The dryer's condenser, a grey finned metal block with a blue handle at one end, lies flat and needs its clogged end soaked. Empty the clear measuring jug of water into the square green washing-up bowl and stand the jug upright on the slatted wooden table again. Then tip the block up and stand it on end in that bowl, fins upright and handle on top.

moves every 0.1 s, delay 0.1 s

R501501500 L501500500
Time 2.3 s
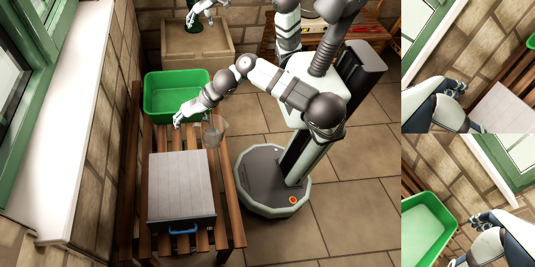C555 R497654501500600500401500489081t513490603i518589604m503590605r489590602e571609465 L490666376501600500599499510081t513510603i518411604m503411605r489410602e572618346

R498507497m500499500r500499500 L501502497502498499500
R494516493500499500500r500499500 L501504491504495498500
R487527487500497500500t500503501i500498501r500499500 L500507484507492497500
R481537482500496500500t500510503i500494502m500497501r500499500 L499510478510489496500
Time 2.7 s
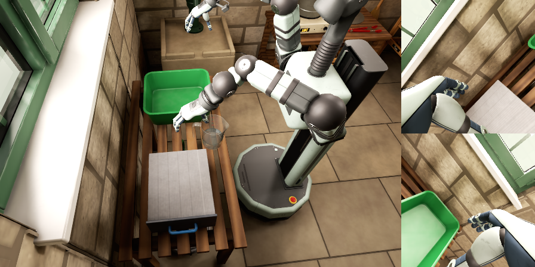C555 R495659499500600500401500488081t513490603i518589604m503589605r489589602e569610464 L490667374503600504599497515081t513510603i518411604m503411605r489410602e572619345

R479544480500496500500t500501500i500499500m500499500r500499500e485509492 L499511475511487495500
R479545479500496500500t500499500m500499500e488507496 L500511475511487495500
R486532485i500502499e495502503 L501507482508490496500
R495514493e506494511 L501504492504495498500
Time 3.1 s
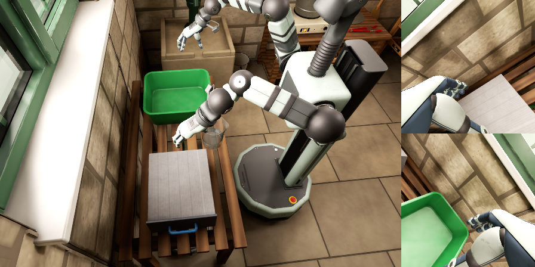C555 R486677490501600500402501482080t512493604i518584606m503587605r490588602e563614461 L490671364507597521594486532081t513510603i518411604m503411605r489410602e572623339

Re513489516
R502500501e514489519
Re513490521
R500505494t500501500i500502499m500499500r500499500e509493513 L501502496502498500500
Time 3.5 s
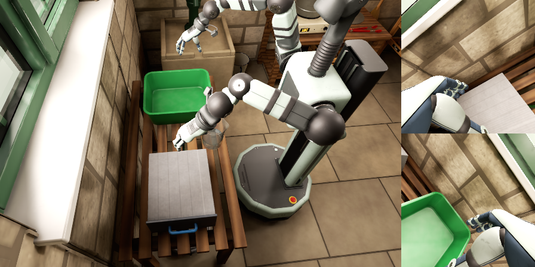C555 R485679489500600500402500482081t512492604i518584606m503587605r490588602e567610467 L490672363508597524593484534081t513510603i518411604m503411605r489410602e571624338

R499517478e501500494 L500506486506493497500
R500524463501501500500t500502501m500498500r500498500 L500510477510489495500
R503525454501503499500i500503499e502507470 L500512473512487495500
R507522451500505499500t500502500i500503499m500498500r500498500e509503478 L500512474512486495500
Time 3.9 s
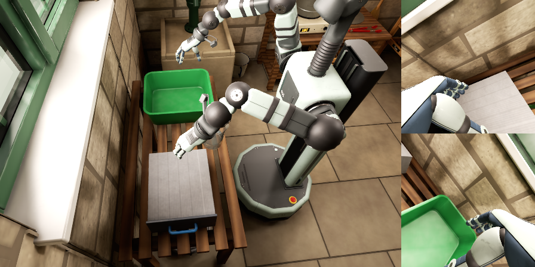C555 R484686478500600501401501484078t513493604i517582606m503586605r490586602e569610466 L489674356509593535587476542081t513510603i518411604m503411605r489410602e571626335

R510520452500505499500t500504501m500499500r500498500e511500486 L501511475512486495500
R510520453500504499500t500513502i500498500m500497500r500497500e507500491 L501511476511487495500
R508521452500504499500t500501500i500503499m500498500r500498500e502502493 L500511476511487495500
R508521451500505499500t500499499i500502499m500497500r500498500e498504494 L500512476512486495500
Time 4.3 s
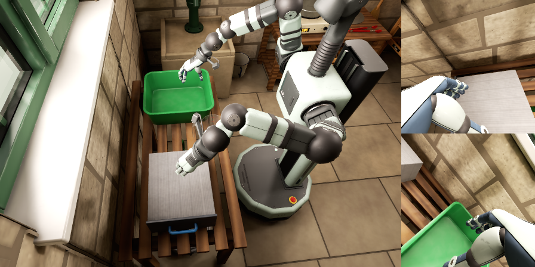C555 R488695456502600500400502491068t513500606i517580607m503584605r490584602e572610458 L489679346507585553575461553081t513510603i518411604m503411605r489410602e571631330

R508521450500505499500e493505494 L501512476512487495500
R507517458500504499500e489504500 L501510479509489496500
R505509479e485501515 L501505490505494498500
R502503496e484498527 L501501499
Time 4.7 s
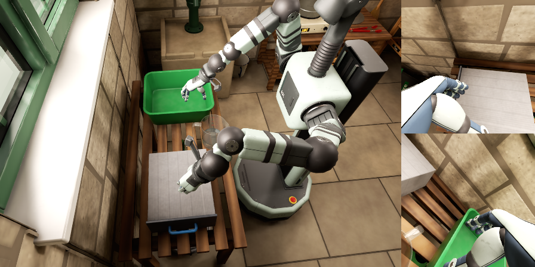C555 R491703436504600500400504497071t513497604i517580607m503582605r490582602e570612456 L489683336502575566562447558081t513510603i518411604m503411605r489410602e569636327

Rt500506501i500505499m500499500e482499531
Rt500513501i500501500m500496500e481502531 L501500502499500500500
Rt500499500i500505499m500500499e480505530
R501501500i500501499m500501500e479508529
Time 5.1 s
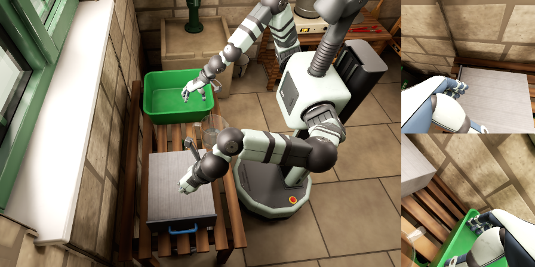C555 R491703436504600500400504498064t513504605i517582607m503579605r490582602e562612469 L489683337501575566561447559081t513510603i518411604m503411605r489410602e569636326

R502502498t500493499i500499499r500499500e480510523 L501500499501499500500
R503510483500501500500i500498499e483511497 L501504490505495498500
R505520467500503499500i500501499e486513472 L501510480509489495500
R506529466i501503498 L501513474511487495500
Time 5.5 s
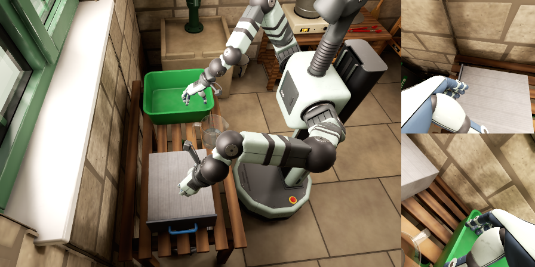C555 R492706431505600500400505499069t512498604i517578607m503581605r490582602e554616476 L489684334499571570556442559081t513510603i518411604m503411605r489410602e569637326

R504532476i501503498 L501513475512487495500
R503527487i501503498 L502512478512487495500e493508499
R502521493i500503498 L501511479511487495500e493508500
R501511497i500504498 L502511477511486495500
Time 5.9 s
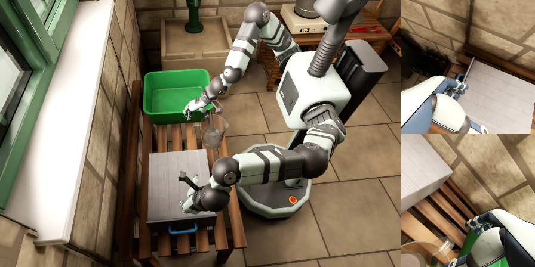C555 R493718421505600500400505500069t512498604i518577607m503581605r490581602e548623464 L488689323489558581539428557081t513510603i518411604m503411605r489410602e566641325

R501504500i500504498 L502512477511487495500
Ri500504498 L501509482509490496500
Ri500504498 L501506489506493497500
Ri500503498 L501503495503496499500
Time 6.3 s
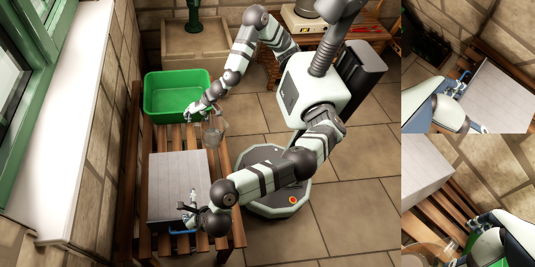C555 R493720421505600500400505500069t512498604i517577607m503581605r490581602e547624462 L488693314478546586524417551081t513510603i518411604m503411605r489410602e561647326

Ri500503498
Ri500503498
Ri500504498 L501501501500500500500
Ri500504498
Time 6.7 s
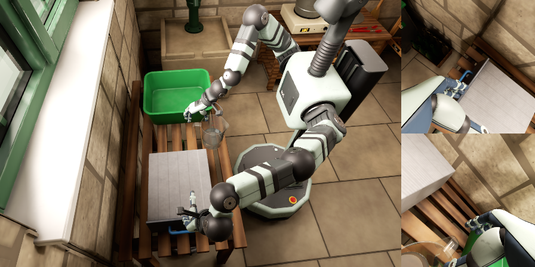C555 R493720421505600500400505500069t512498604i517577607m503581605r490581602e547624462 L488693313476545586523416550081t513510603i518411604m503411605r489410602e560648326

Ri500504498 L501500501
Ri501504498
Ri501504498
R501501501i500504498
Ri500503498
Ri500503498
Ri500503498
Ri500504498
R501505501t500501500i500507498m500499500r500499500
R501512502500501500500i500505498
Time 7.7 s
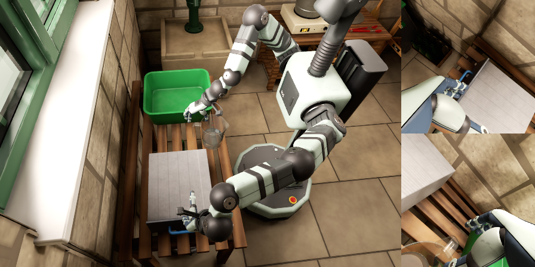C555 R493720421505600500400505500069t512498604i517577607m503581605r490581602e547624462 L488693313476545586522416550081t513510603i518411604m503411605r489410602e560648326

R500519502i500505498
R499524501m500499500
R500524501500501500500t500501500m500499500r500499500
R500523502
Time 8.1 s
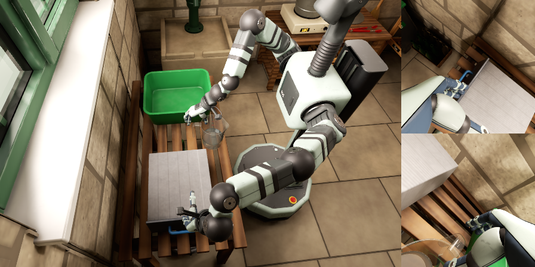C555 R493727421506600500400506501069t513499604i517579607m503581605r490581602e544629460 L488693313476545586522416550081t513510603i518411604m503411605r489410602e560648326

R500519502499501501500t500506501i501505499m500499500r500499500
R501515501t501519500i500497500m500495500
R501512501t500499500i500504499m500499500r500499500
R501509501t500495500i500501499
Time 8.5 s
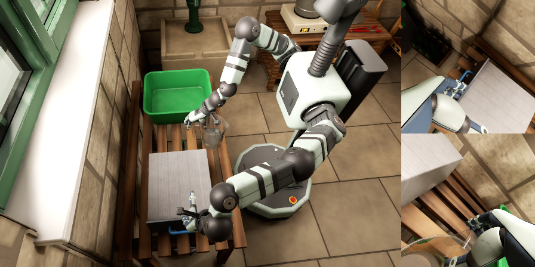C555 R493736421505600499400505503062t513505605i517581607m503579605r490580602e541634458 L488693313476545586522416550081t513510603i518411604m503411605r489410602e560648326

R501506501t499490499i500501498
hold
Ri500498500
Rt500508501i500497501m500496500r500497500
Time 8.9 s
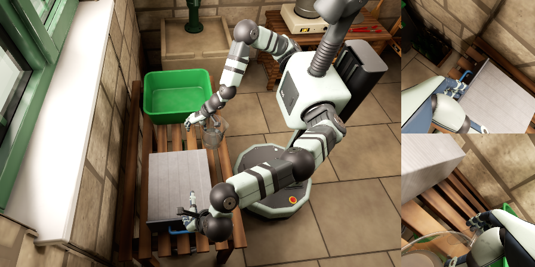C555 R493738421505600499400505503066t512500605i517580605m503579605r490579602e540635457 L488693313476545586522416550081t513510603i518411604m503411605r489410602e560648326

Rt500502500i500498500m500499500r500499500
Rt500505500i500497500m500496500r500496500
R500501501m500495500r500495500
Rt500504500i500497500
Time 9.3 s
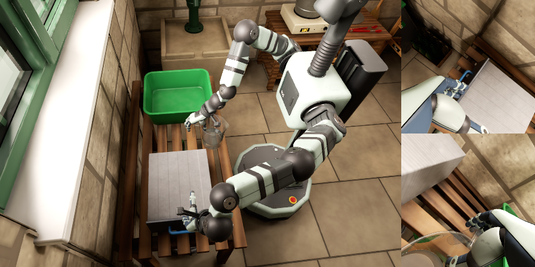C555 R493738421505600499400505503060t512504605i517577606m503576605r490577602e540635457 L488693313476545586522416550081t513510603i518411604m503411605r489410602e560648326

Rt500504500i500497500m500495500r500495500
Rt500504500i500497500m500495500r500495500
Rt500504500i500497500m500495500r500495500
Rt500504500i500497500m500495500r500495500
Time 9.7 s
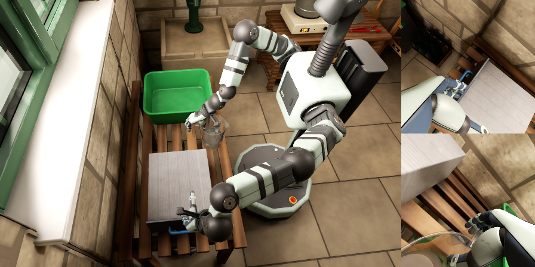C555 R493739422505600499400505503051t512508605i517574606m504570605r490571602e540636457 L488693313476545586522416550081t513510603i518411604m503411605r489410602e560648326

Rt500504500i500497500m500495500r500495500
Rt500499500i501497500m500499500r500495500
Ri501496500r500495500
Ri500496500r500495500
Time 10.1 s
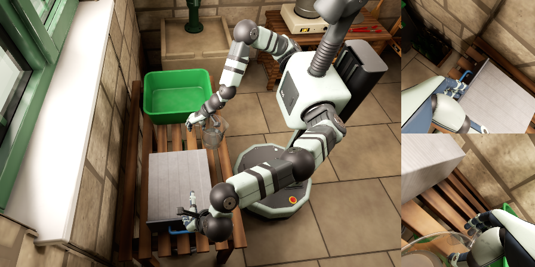C555 R493739422505600499400505503046t512510605i517570606m504567606r490565602e540636457 L488693313476545586522416550081t513510603i518411604m503411605r489410602e560648326

Ri500496500r500495500
Ri500495500r500495500
Ri500495500r500495500
Ri500497500r500495500
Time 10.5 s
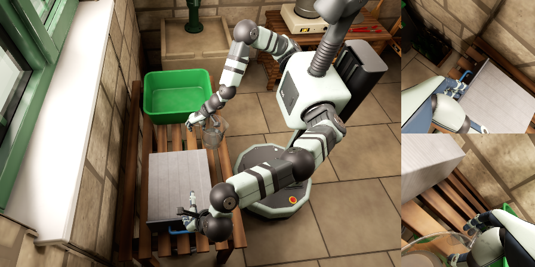C555 R493739422505600499400505503045t512509605i518566606m504567606r490559602e540636457 L488693313476545586522416550081t513510603i518411604m503411605r489410602e560648326

Rt501517498i499491498m500495499r500503500
Rt503532492i499483495m500490497
Rt504541486i499477493m500487496
Rt504536489i499479494m500488497r500501500
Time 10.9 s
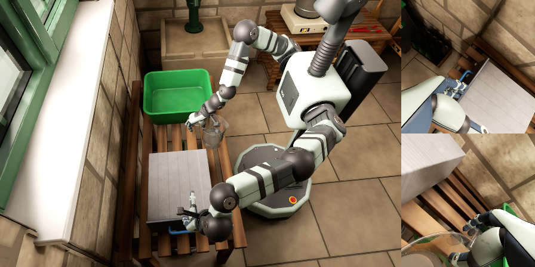C555 R493739421505600499400505503040t512512604i518564605m503566605r490558602e540636457 L488693313476545586522416550081t513510603i518411604m503411605r489410602e560648326

Rt504537487i499476493m501485496r500497500
Rm501486496
Rm501485496
Rt505539485i500475492
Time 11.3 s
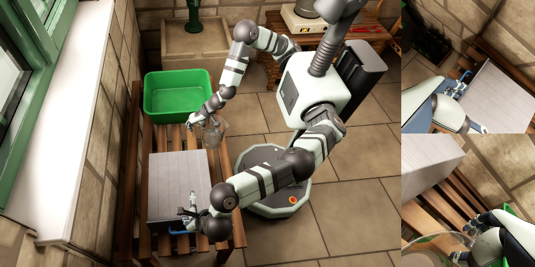C555 R493739422505600499400505503039t512513604i517564605m503566605r490558602e540636457 L488693313476545586522416550081t513510603i518411604m503411605r489410602e560648326

R501499500
R501496500m501484496
R500491501t504537484i498491498m501474492r500496499
R501484501t501533485i499497500m502468491r500495500
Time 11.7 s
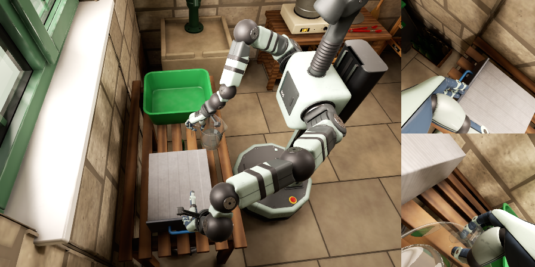C555 R493738421505600499400505502024t515521604i518542599m502573606r490557602e540635457 L488693313476545586522416550081t513510603i518411604m503411605r489410602e560648326

R501478501501500499500
R501470501t497532486i500497499m503468491
R501463500
R501460500499500499500
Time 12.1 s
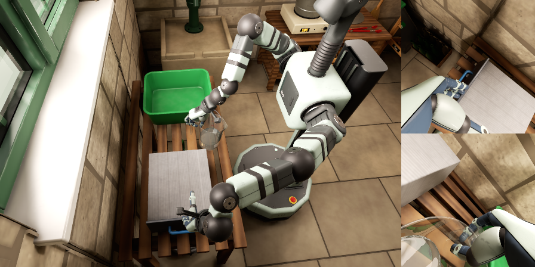C555 R493729422505600501400505503022t517522604i517540599m502572606r489554603e544629459 L488693313476545586522416550081t513510603i518411604m503411605r489410602e560648326

R500459502t496533484m502468490
R499459503
R497460505499499499500t495533485i500500501
R492467512499497499500
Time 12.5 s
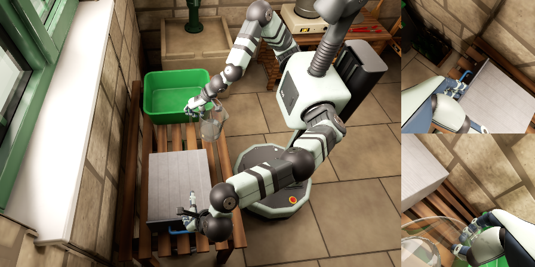C555 R492711422505600500400505502021t516521604i517539599m501572606r489554603e551620464 L488693313476545586522416550081t513510603i518411604m503411605r489410602e560648326

R486474519500496499500
R485481520500496499500 L501500502
R489488515499496499500t496533484i500499499
R495494508
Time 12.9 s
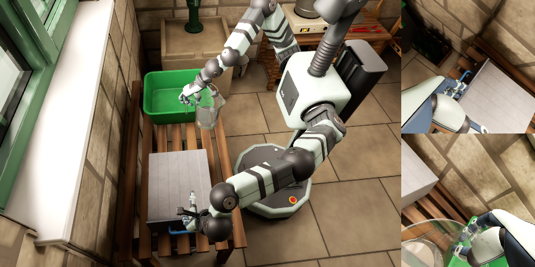C555 R487700428505600500400505497022t515521604i517539600m501572606r489554603e554616472 L488693313476545586522416550081t513510603i518411604m503411605r489410602e560648326

R499498503
R501499501500500499500t496534485i500501501r501497499
hold
R500499502
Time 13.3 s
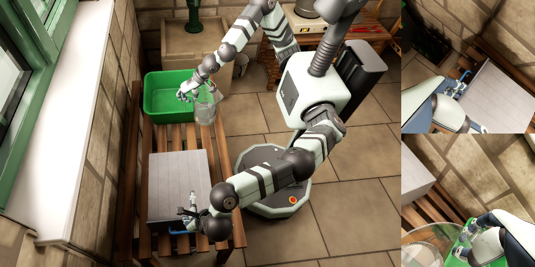C555 R485698430505600500400505495022t513521604i517539599m501572606r489554603e554616474 L488693313476545586522416550081t513510603i518411604m503411605r489410602e560648326

R494499508500497500500
R486498514500494502500
R476497523500490504500
R469497529499487505500
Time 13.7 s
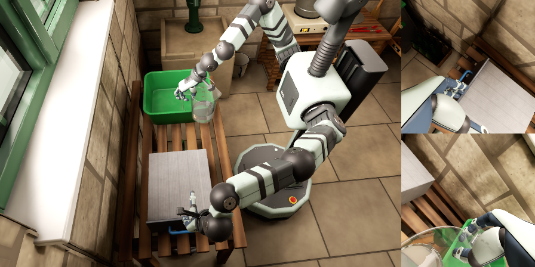C555 R482698433503600500400503491023t511520604i517540600m501572606r489554603e553617477 L488693313476545586522416550081t513510603i518411604m503411605r489410602e560648326

R467497532499486505500
R467496532500486505500
R467496531500486506500
R467496531500485506500i500499499m503468490
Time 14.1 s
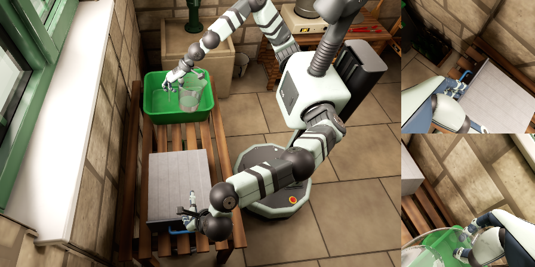C555 R467697446494600500405494471023t510520604i517540600m501572606r489554602e548620489 L488693313476545586522416550081t513510603i518411604m503411605r489410602e560648326

R467496532500485506500
R468496531499486507500
R477496525498489509500
R488496518496491511500t502535485i500501501
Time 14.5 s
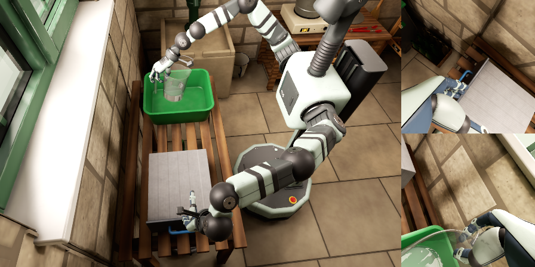C555 R451695460483599497415484451023t509520604i517539599m502572606r489553602e543628499 L488693313476545586522416550081t513510603i518411604m503411605r489410602e560648326

R497496511494492513500
R502497507492494514500e505513530
R504497506492495514500t504535485r500501500
R504496506492494514500
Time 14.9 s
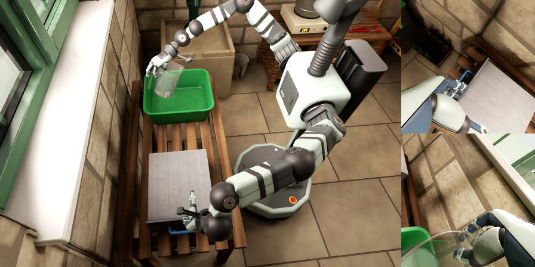C555 R447694466465593486426464443023t508520604i517540600m503572606r490552602e544634511 L488693313476545586522416550081t513510603i518411604m503411605r489410602e560648326

R505496506492494515500i499499499r500501500
R505497507491495515500
R506499507492496514500
R508500506492497513500
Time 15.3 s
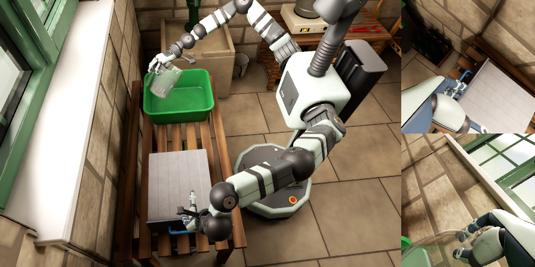C555 R448693468447580471442441444023t510520604i517539600m503572606r489553602e546641522 L488693313476545586522416550081t513510603i518411604m503411605r489410602e560648326

R510501506492499512500
R511501506492500511500
R511501506493500511500
R511501505493500511500
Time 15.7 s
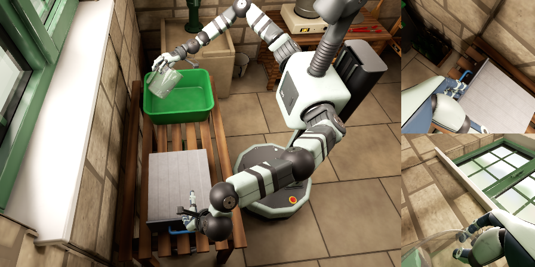C555 R451693471434565461455425451023t510519604i517539599m503571606r489553602e547650530 L488693313476545586522416550081t513510603i518411604m503411605r489410602e560648326

R510501506494500510500t504535484i500501500
R510501506494500508500
R509500504495499507500
R508500504495499507500
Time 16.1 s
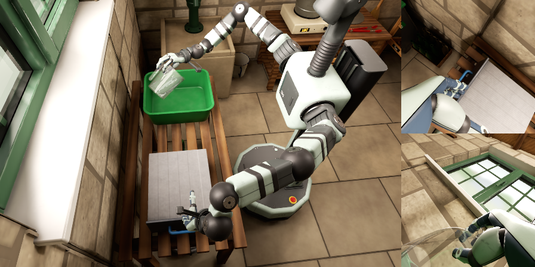C555 R455694473426551456467415459023t512520604i517540599m503572607r489553602e547657534 L488693313476545586522416550081t513510603i518411604m503411605r489410602e560648326

R508500504495500507500
R509500505496500507500
R509500505496500507500t500534485m502468488r500499500
R509501505495500507500
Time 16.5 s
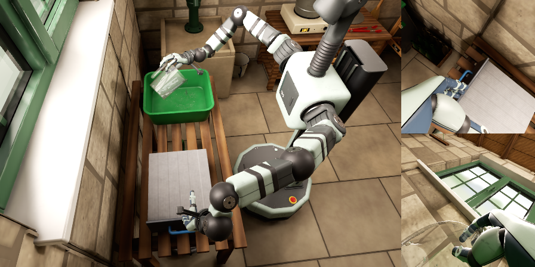C555 R458694475421540453476410464022t513521604i517539599m502572607r489554602e547663535 L488693313476545586522416550081t513510603i518411604m503411605r489410602e560648326

R508501504495500507500
R508500504496500507500i500502502
R509499505496500507500
R510498506495500507500e501516503
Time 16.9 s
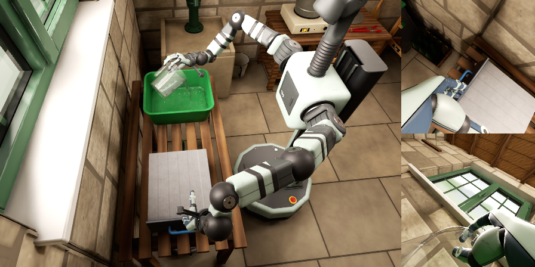C555 R461694477418528451485406471023t512520604i517540599m505572607r489554602e546668535 L488693313476545586522416550081t513510603i518411604m503411605r489410602e560648326

R510498506495500507500i500499499e501517503
R509498506496500507500e500515502
R509498505496500507500e500516500 Le499500500
R509498505495500507500t501533486i500501501e501515501
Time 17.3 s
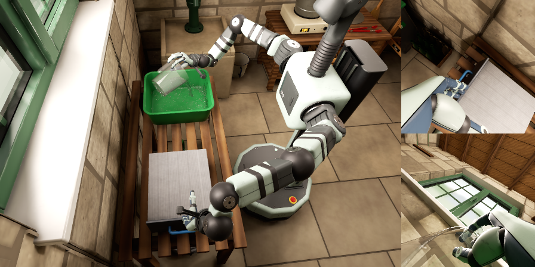C555 R464693480415516449495403477023t512520604i517539600m505572607r489553602e547675537 L488693313476545586522416550081t513510603i518411604m503411605r489410602e560648326

R509498505495500507500e502517501
R510498505495499507500e504519502
R511496506495499507500e507520504
R511495506495500508500e510522505
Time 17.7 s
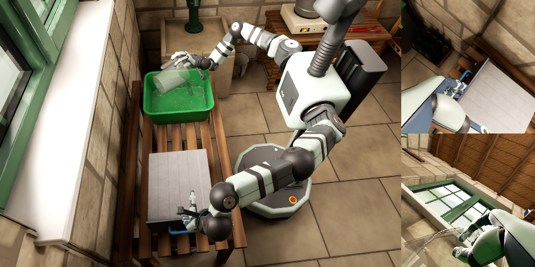C555 R468692482415503448505401484023t512520604i517540601m505572607r489553602e548682538 L488693313476545586522416550081t513510603i518411604m503411605r489410602e560648326

R510494506495500508500e509524503
R510494507495500507500e508520502
R508500504496500505500e505517500
R504503502497500504500e505514500
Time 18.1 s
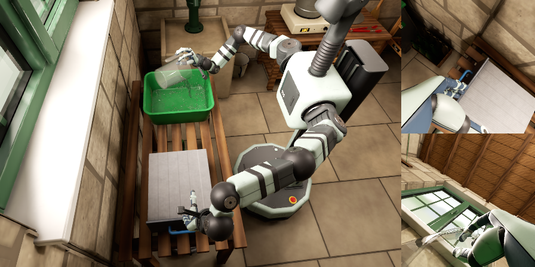C555 R473687485415489449517402492023t511520604i517540601m505572607r489553602e552691540 L489693313476545586523416550081t513510603i518411604m503411605r489410602e560648326

R502498503 L499501501
R502499500500500500500 L502500500
hold
hold
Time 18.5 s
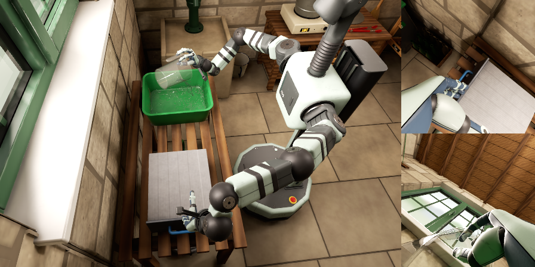C555 R473688485415487449519402493023t511520604i517540601m505572607r489553602e553693540 L488693313476545586522416550081t513510603i518411604m503411605r489410602e560648326

hold
Rt503533486i500499499
hold
hold
